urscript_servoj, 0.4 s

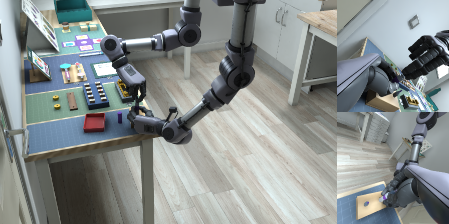R joints 0 -2 88 -154 113 52, 298 -87 122, 0 0 -100, -69 72 0, 6, tips 15 37 124, 21 57 125, 5 58 125, -12 42 56, -28 39 52. L joints -11 -9 56 119 -56 -58, 299 -79 75, 14 -99 0, -99 -14 0, 10, tips 15 -34 124, 21 -59 126, 5 -59 125, -12 -43 55, -28 -40 51. Torso joints 707. Base. Camera 444 1184 854, -18 -83 -53, -98 21 1
servoj([0.0042, -0.0418, 1.5412, -2.6891, 1.9745, 0.9031]) # right
rq_move(239) # right
set_thumb([0.015, 0.037, 0.124]) # right
set_index([0.021, 0.057, 0.125]) # right
set_middle([0.005, 0.058, 0.125]) # right
set_ring([-0.012, 0.042, 0.056]) # right
set_little([-0.028, 0.039, 0.052]) # right
servoj([-0.1851, -0.1586, 0.9744, 2.0827, -0.9738, -1.0066]) # left
rq_move(229) # left
set_thumb([0.015, -0.034, 0.124]) # left
set_index([0.021, -0.059, 0.126]) # left
set_middle([0.005, -0.059, 0.125]) # left
set_ring([-0.012, -0.043, 0.055]) # left
set_little([-0.028, -0.040, 0.051]) # left
set_torso([0.707])
set_base([0.000, 0.000, 0.0000])

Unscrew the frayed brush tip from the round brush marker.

servoj([-0.1430, 0.0330, 1.6711, -2.4799, 1.6464, 1.3975]) # right
rq_move(224) # right
set_thumb([0.015, 0.033, 0.124]) # right
set_index([0.021, 0.061, 0.125]) # right
set_middle([0.005, 0.061, 0.125]) # right
set_ring([-0.012, 0.041, 0.056]) # right
set_little([-0.028, 0.039, 0.051]) # right
servoj([-0.1849, -0.1555, 0.9733, 2.0839, -0.9735, -1.0045]) # left
rq_move(255) # left
set_thumb([0.019, -0.063, 0.112]) # left
set_index([0.020, -0.045, 0.120]) # left
set_middle([0.005, -0.048, 0.120]) # left
set_ring([-0.012, -0.043, 0.056]) # left
set_little([-0.027, -0.040, 0.050]) # left
